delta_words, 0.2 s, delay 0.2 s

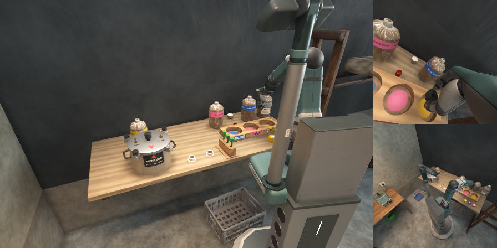R 474 557 1291, 0 100 0, 0 0 100, 15, tips 15 26 124, 15 66 125, 6 45 63. Base. Camera 762, -2 46 89, 100 4 0

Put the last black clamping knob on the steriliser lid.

R left 91 up 9 near 57 ccw 11 close 15t501513497i502488497m500500500 B500500500
